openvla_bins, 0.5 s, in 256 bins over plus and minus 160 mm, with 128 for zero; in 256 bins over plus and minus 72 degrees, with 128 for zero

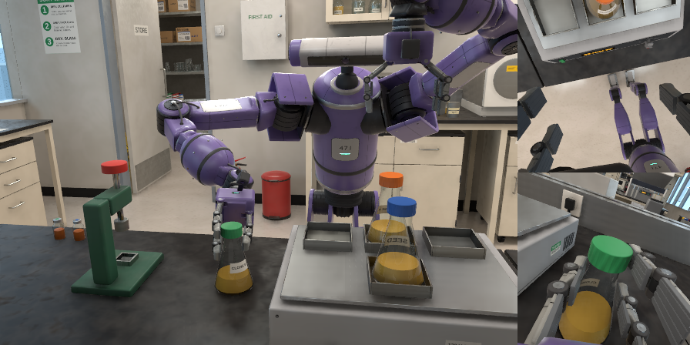R -56 143 914, -1 44 -90, -100 -4 -1, 44. L 308 -128 936, 3 96 27, -98 -2 19, 128. Camera 1390, -3 -96 -27

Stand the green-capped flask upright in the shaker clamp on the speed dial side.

131 97 119 128 127 127 71 128 128 128 128 128 128 255
